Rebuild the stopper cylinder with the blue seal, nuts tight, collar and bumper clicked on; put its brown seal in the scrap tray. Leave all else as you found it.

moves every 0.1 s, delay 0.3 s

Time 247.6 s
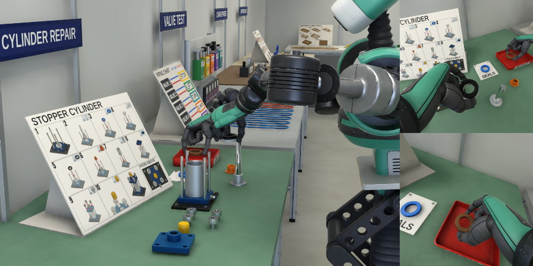C513 R498622716492592461402500520028t515517624i515576625m506545562r490543556l478542551e609583744 L521593640509589546598500480028t516483624i515424625m507455563r489457556l478458551e546539528

R500506499
R500505500
R500505500
R500505500
R500505500
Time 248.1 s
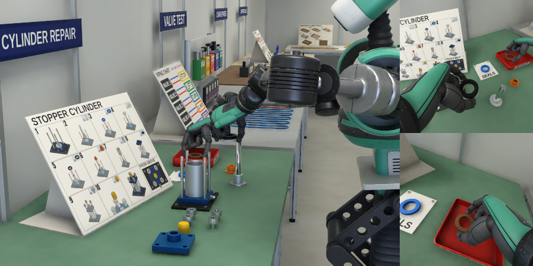C513 R498626716492592461402500520028t515517624i515576625m506545562r490543556l478542551e609584744 L521593640509589546598500480028t515482624i515424625m507455563r489457556l478458551e546539528

R500505499
R500506499
R501500500
hold
hold
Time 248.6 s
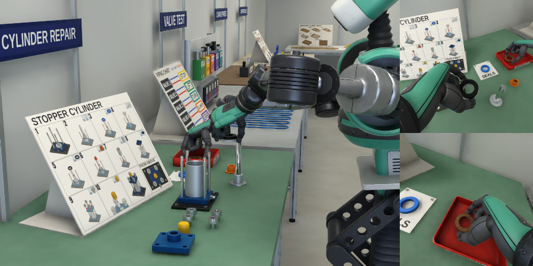C513 R497628716492592461402500520028t516517624i515576625m506545562r490543556l478542551e609585743 L521593640509589546598500480028t514482624i515424625m507455563r489457556l478458551e546539528

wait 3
Rt500508499i500493499
R500499500t500502500i500498500
Rt500499500i500501500 Lt502488498
Rt500498500i500501500
Rt500498500i500502500
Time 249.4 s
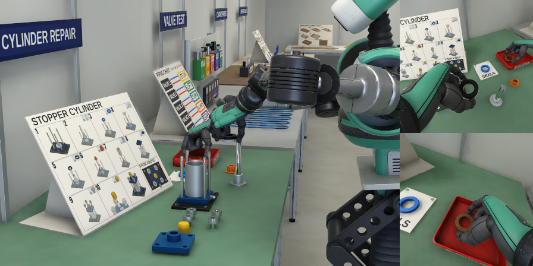C513 R498628716492592461402500520029t516517624i515577625m506545562r490543556l478542551e609585743 L521593640509589546598500480028t514482624i515424625m507455563r489457556l478458551e546539528

Rt500498500i500502500
Rt500493500i500506500m500499503r500499502l500499501
Ri500506500m500499506r500497503l501497503
Rt499495500r500499505l500499504
Rm500500506r500499503l500499503
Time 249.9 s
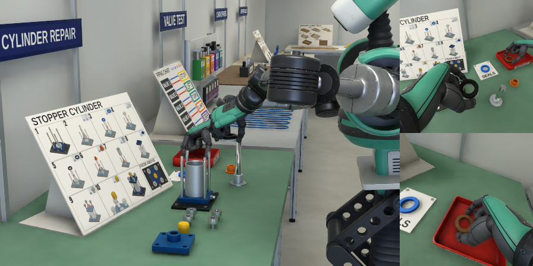C513 R498628716492592461402500520033t516514624i515580625m506545562r490543556l478542551e609585743 L521593640509589546598500480028t515483624i515424625m507455563r489457556l478458551e546539528

Rm500500506r500500502l501500506
Rr500501504
R500494499m500500503r500500504
R500479499
R499467495
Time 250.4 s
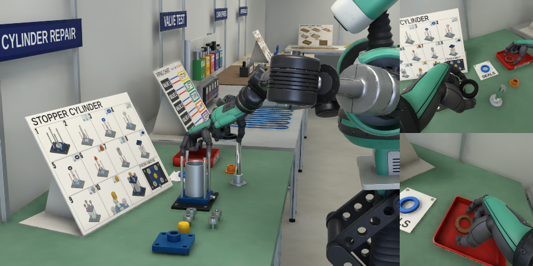C513 R498628716492592461402500520041t515508624i515585625m506544572r490541561l479539557e609585743 L521593640509589546598500480028t515483624i515424625m507455563r489457556l478458551e546539528

R497468481r500499501
R495477465
R493491453r500499501
R491502448r500500501
R492507447499500500500
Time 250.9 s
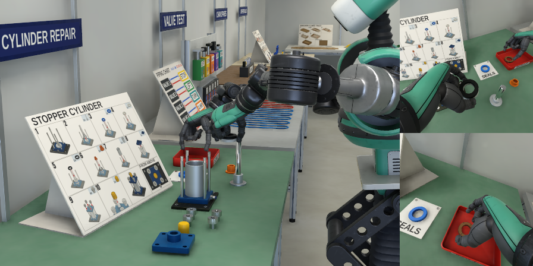C513 R497616711492592461402500520041t515508624i515585625m506544574r490540565l479540559e608583744 L521593640509589546598500480028t515483624i515424625m507455563r489457556l478458551e546539528

R492506451 Lt499488498
R494505459
R496504469
R498502484
hold
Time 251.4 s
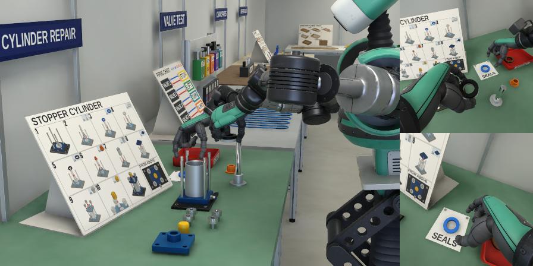C513 R493617684492592461402500520041t515508624i515585625m506544574r490540566l479540559e598590736 L521593640509589545598500480028t515482624i515424625m507455563r489457556l478458551e546539528

hold
hold
Lt502488498
Ri500501500
Rt500497501i500504501
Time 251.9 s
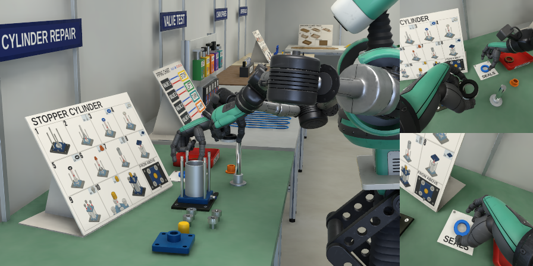C513 R492618678492592461402500520041t515508624i515585625m506544574r490540566l479540559e594592732 L521593640509589546598500480028t514482624i515424625m507455563r489457556l478458551e546539528

Rt500490501i500511501
Rt500484499i500516499
Rt500484498i500515498
Rt500489498
hold
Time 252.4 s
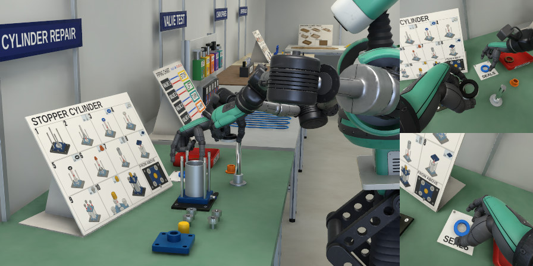C513 R492618678492592461402500520048t515504625i515591626m506544574r490540566l479540559e594592732 L521593640509589546598500480028t515483624i515424625m507455563r489457556l478458551e546539528

hold
hold
R500503499t500504501i500496501
R500506499t500509501i500491501
R500507499t500514501i500488500
R500507499t500513498
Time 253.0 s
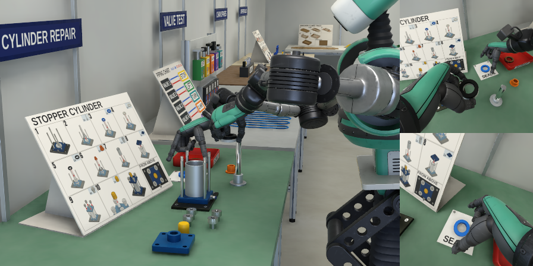C513 R492618678492592461402500520071t515488623i515603624m506544574r490540566l479540559e594592732 L521593640509589546598500480028t515483624i515424625m507455563r489457556l478458551e546539528

R500508499t500511493
R500508499t500509489i500495490e501500501
R500508500t500503494i500496492
R500507500t500503493i500496492
R501508500t500503496i500499498
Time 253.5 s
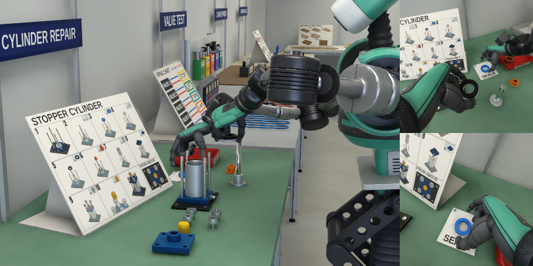C513 R492622678492592461402500520045t515507620i515589625m506544574r490540566l479540559e595593732 L521593640509589546598500480028t515483624i515424625m507455563r489457556l478458551e546539528

R500507500t500506497i500496500m500500499r500500499l500500499
R500507500t500500499i500498496m500500501r499500500l500499500
R500507500t500499500i500499496r500500501
Rr500500501
hold
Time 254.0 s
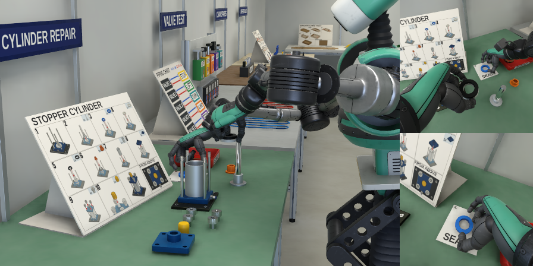C513 R492626678492591460402500520034t515514612i515582617m506544573r490540566l479540559e595594732 L521593640509589546598500480028t515483624i515424625m507455563r489457556l478458551e546539528

hold
R501501499
R500503499
R500504500
R500505500
R501505500
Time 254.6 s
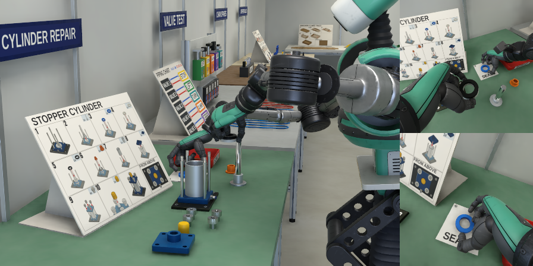C513 R492628678492592460402500520036t515512612i515582613m506544575r490540566l479539559e596595731 L521593640509589546598500480028t515483624i515424625m507455563r489457556l478458551e546539528

R500505500
R500505501
R500505500
R500499500
R500499500
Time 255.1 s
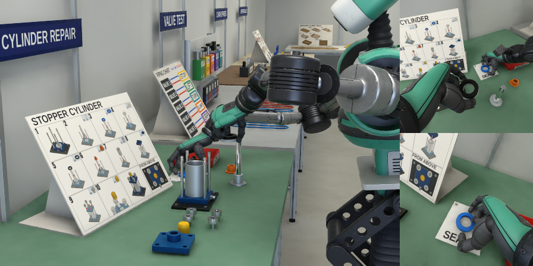C513 R492631678492591460402500520036t515512612i515582613m506544575r490540566l479539559e596595731 L521593640509589546598500480028t515483624i515424625m507455563r489457556l478458551e546539528

hold
hold
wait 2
Rt501504495i501495495
Rt501510495i501490495
Rt501511495i501489496
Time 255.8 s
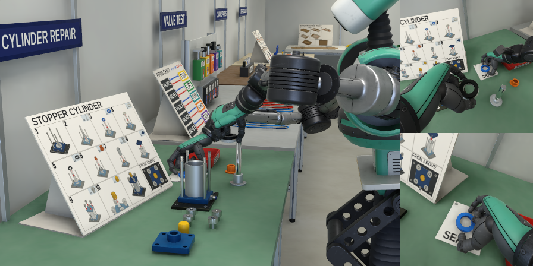C513 R492631678492591460402500520036t515512612i515582612m506544575r490540566l479539559e596595731 L521593640509589546598500480028t515483624i515424625m507455563r489457556l478458551e546539528

Rt499500500i500500499m500500499r500500499
Rt500503499i501497498m500500497r500500497l500501498
R500501500i501496498l501500497
R500501499t501505498i501495499m500500497r500500497l501500497
R501502499m500500497r500500497l501501497
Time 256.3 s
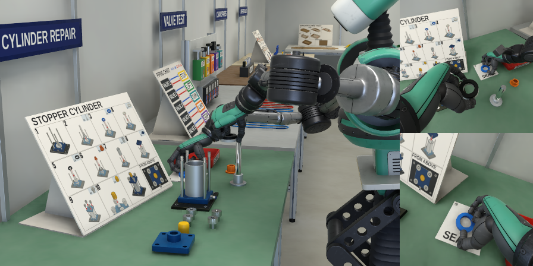C513 R492631678492591460402500520027t516518608i516576608m506544574r490540566l479539559e596595731 L521593640509589546598500480028t515483624i515424625m507455563r489457556l478458551e546539528

R501502499m500500497r500500497l500500498
R500502499m500500497r500500497l500500498
Rt499505499m500500497r500500497l500500498
R500502500
Rm500500497r500501497l500501498
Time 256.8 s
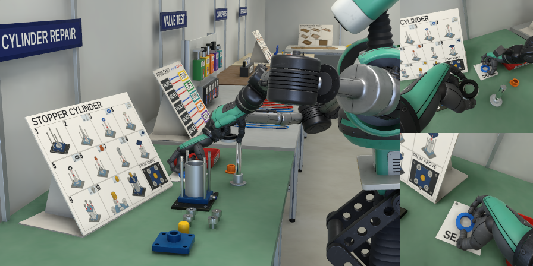C513 R492631678492591460402500520027t517518607i517576607m506544569r490540561l479539555e596596731 L521593640509589546598500480028t515483624i515424625m507455563r489457556l478458551e546539528

hold
Rm500500497
Rr499501499l500501499
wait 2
R500497500m500501499r500502499l500501499
R500494500
R500491500
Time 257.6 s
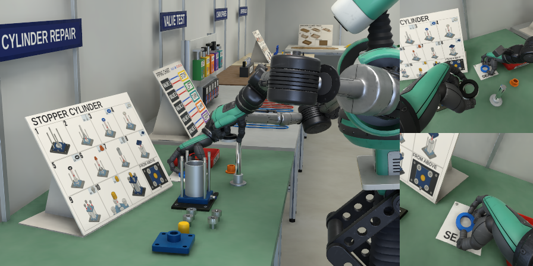C513 R492631677492591460402500520027t517518607i517576607m506544563r490541557l478541551e596596731 L521593640509589546598500480028t515483624i515424625m507455563r489457556l478458551e546539528

R500488500
R500481500
R502474500
R512468499
R523466497
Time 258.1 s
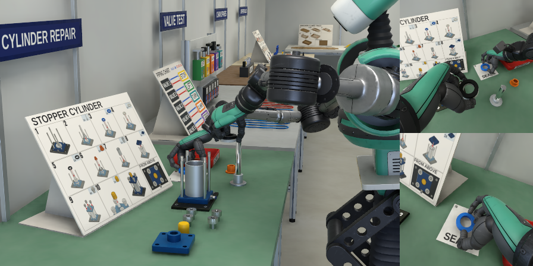C513 R492627678492592461402500520027t516518607i517576608m506545563r490543556l478542551e595595731 L521593640509589546598500480028t515483624i515424625m507455563r489457556l478458551e546539528

R535470496
R542474496499500500500
R545477495
R545478495
R544479495e525480518
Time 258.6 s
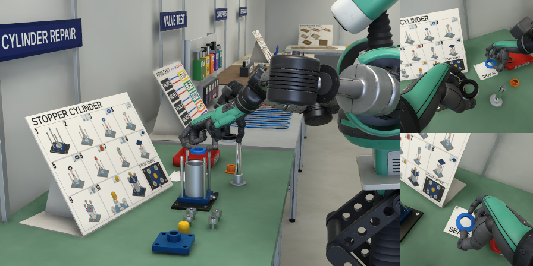C513 R503611677491591461402499520027t516518607i517576608m506545563r490543556l478542551e599590736 L521593640509589546598500480028t515483624i515424625m507455563r489457556l478458551e546539528

R543480495
R536482496
R528487497
R516493498
hold
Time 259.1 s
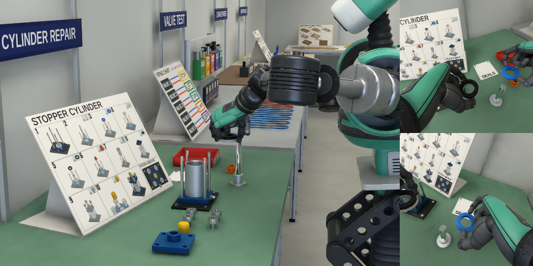C513 R526599675491591460402499521027t516518607i517576608m506545563r490543556l478542551e613582746 L521593640509588546598500480028t515483624i515424625m507455563r489457556l478458551e546539528

hold
R499500500500500499500
hold
hold
hold
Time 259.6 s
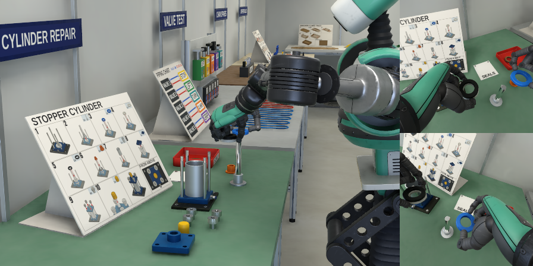C513 R532597674492591460402500520027t516518607i517576608m506545563r490543556l478542551e617577748 L521593640509589546598500480028t515483624i515424625m507455563r489457556l478458551e546539528

hold
R500499501
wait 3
R498500486
R495501473
R494506470
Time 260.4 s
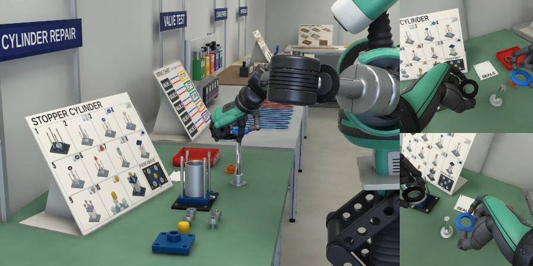C513 R532597674492591460402500520027t516518607i517576608m506545563r490543556l478542551e617577748 L521593640509589546598500480028t515483624i515424625m507455563r489457556l478458551e546539528

R496513474
R499524485
R501533495t501505499i500494498
R502538500
R501538501
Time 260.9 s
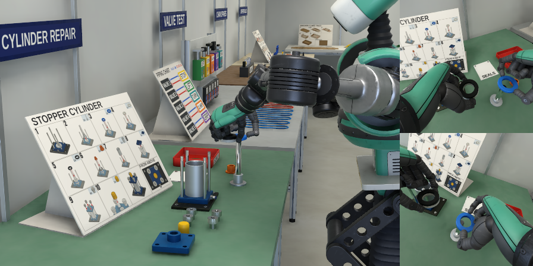C513 R530599663492591460402501520027t516518607i517576608m506545563r490543556l478542551e607587742 L521593640509589546598500480028t515483624i515424625m507455563r489457556l478458551e546539528

R500535500
R500529500
R501517500
R501506500e501498502
Re499497502
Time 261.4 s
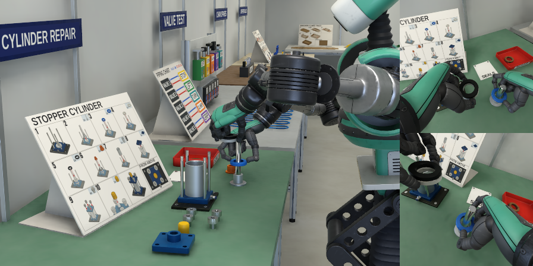C513 R530618662492591460402501520027t516518607i516576608m506545563r490543556l478542551e613592740 L521593640509589546598500480028t515483624i515424625m507455563r489457556l478458551e546539528

hold
hold
R500501500
R500504500
R500505500
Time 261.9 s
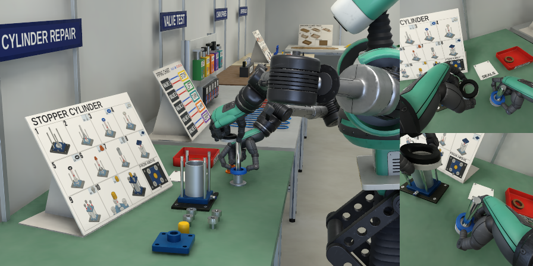C513 R530623662492591460402500520027t516518607i516576608m506545563r490543556l478542551e614592741 L521593640509589546598500480028t515483624i515424625m507455563r489457556l478458551e546539528

R501505500
R501505500
R500506500
R500505500
R500505500
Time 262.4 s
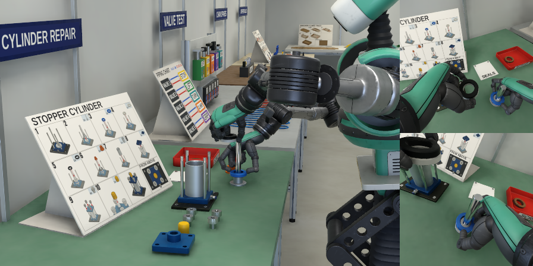C513 R530625662492591460402500520027t516518607i516576608m506545563r490543556l478542551e615592740 L521593640509589546598500480028t515483624i515424625m507455563r489457556l478458551e546539528

R500505500
R501505500
R501505500
R500505500
R500505500
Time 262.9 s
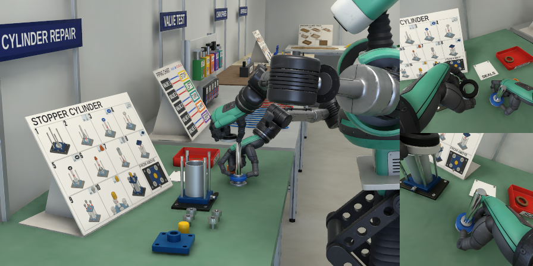C513 R530628662492591460402500520027t516518607i516576608m506545563r490543556l478542551e616593740 L521593640509589546598500480028t515483624i515424625m507455563r489457556l478458551e546539528

R500505500
R500505500
R500499500
hold
hold
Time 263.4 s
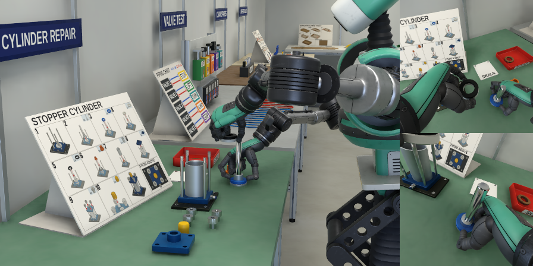C513 R530630662492591460402500520028t517518607i516575607m506545563r490543556l478542551e616594740 L521593640509589546598500480028t515483624i515424625m507455563r489457556l478458551e546539528

hold
hold
hold
Rt499503499i500496499
Rt500501500i500499500
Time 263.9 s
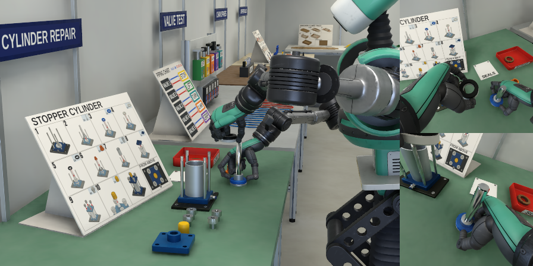C513 R530630662492591460402500521028t517518607i516575607m506545563r490543556l478542551e616594740 L521593640509589546598500480028t515483624i515424625m507455563r489457556l478458551e546539528

Rt500499500i500501500
Rt500498500i500502500
Rt500497501i500503500
Rt499495505i499505505m500499503r500498502l500499502
Rt499493509i499508510m500498507r500499504l500499503 L500499500
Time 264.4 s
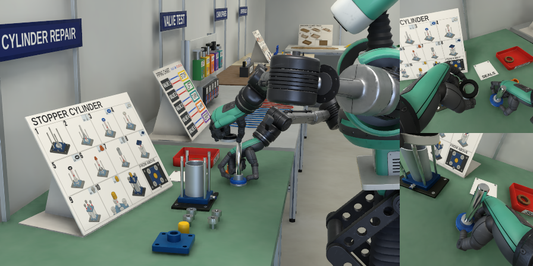C513 R530630662492591460402500521028t517517607i516576607m506545563r490543556l478542551e616594739 L521593640509589546598500480028t515483624i515424625m507455563r489457556l478458551e546539528

Ri499506509m500498507r500497505l501498506
Rt499497504m500499507r500499506l501499503
Rt499499502m500500505r500500504l501498504
Rm500501504r500500504l501499503 Lt500488498
Rr500500502
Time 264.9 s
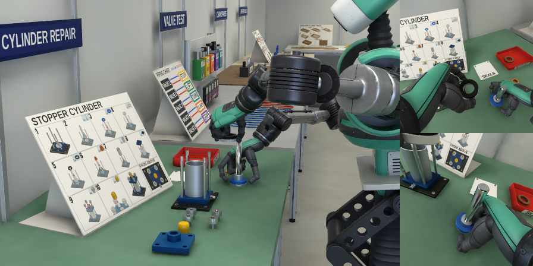C513 R530630662492591460402500521040t516509616i515585617m506543569r490540560l478540555e616594740 L521593640509589546598500480028t515483624i515424625m507455563r489457556l478458551e546539528

R501496501m500501502r500500502l500500502
R502485506m500500502
R503474514m500500501r500500501 L503499503
R505468523 L510501512
R505468530499500500500m500500499 L516504520
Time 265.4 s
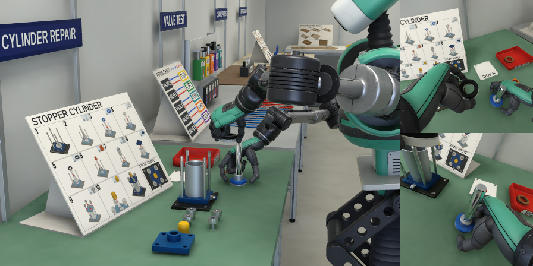C513 R530629662492591460402501520041t515509617i515585618m506544574r490540565l479539559e616593740 L521593640509589546598500480028t514483624i515424625m507455563r489457556l478458551e546539528

R503471536497500501500 L517504521
R499477539494500501500 L513503517
R493485541489499502500 L507501509
R489491540486499503500 L502500503
R489495535487500504500
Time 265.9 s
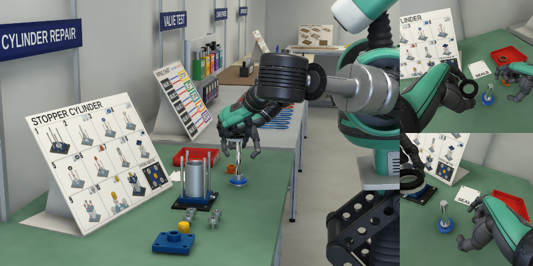C513 R532613677491590458402500521041t515509617i515585618m506544574r490540566l478539559e623577749 L527594647509589545598500480028t514483624i515424625m507455563r489457556l478458551e542539535

R491497526490501503500 L500500500
R495499513
R499500504
hold
hold
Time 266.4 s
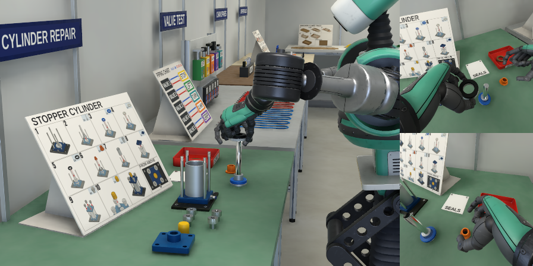C513 R527609694488579440402500520041t515509617i515585618m506544574r490540566l478539559e633556753 L528595649509589546598500480028t514483624i515424625m507455563r489457556l478458551e540539538

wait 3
R501500499
hold
hold
R500500500
Rt501499501i500502502
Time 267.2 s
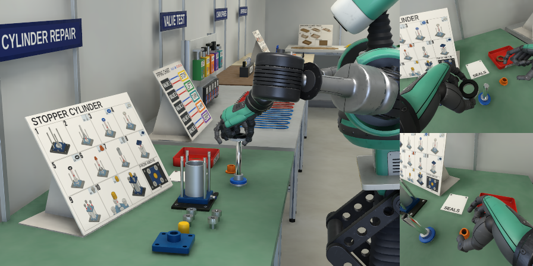C513 R527610694488579440402500520041t515509617i515585618m506544574r490540566l478539559e633556753 L528595649509589546598500480028t514483624i515424625m507455563r489457556l478458551e540539538

Rt501494504i500508505
Rt502487506i500515506
Rt498483505i500515504
Rt499486502i500511501
Rt500492500
Rt501497499i501502500
hold
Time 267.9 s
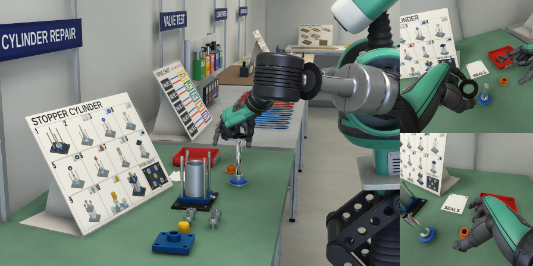C513 R527610694488579440402500520065t515493624i515602624m506544574r490540566l478539559e633556753 L528595649509589546598500480028t514483624i515424625m507455563r489457556l478458551e540539538

hold
R500505501t500506501i500496501 L503501513502500500500e494499512
R501510501t500512502i500491502 L505504526503500499500e488501525
R501512502499500500500t500515501i500489501 L506508531503500499500e487503531
R500511503i500487501 L504512527503500499500
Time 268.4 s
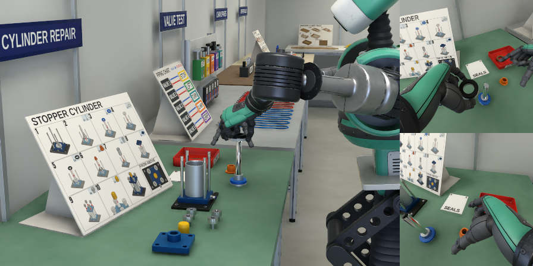C513 R527610694488579440402500520072t515488623i516606624m506544574r490540566l478539559e633556753 L528595649509588546598500480028t514483624i515424625m507455563r489457556l478458551e540539538

R501512503i500488500 L503524515t502488498
R502513501i500488500 L502536504
R500510501t499501498i499490500 L500538499e496522504
R500510502t499507500i499489500 L499538498e498522504
R500507502t500513500i500494500 L500535499e498520503
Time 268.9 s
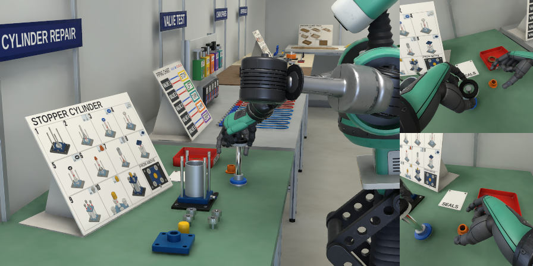C513 R527616695488579439402500520045t516505625i516587626m506544574r490540566l478539559e632558753 L530603662511586549598499480028t515483624i515424625m507455563r489457556l478458551e534542551

Ri500494500 L501529500e499518504
Rt500510500i500496500 L501518500e499511502
Rt500499500i500494499
Rt500504499i501490498m500500497r500500497l500501498
Rt500502500i500499500m500500501r500499500l501500500
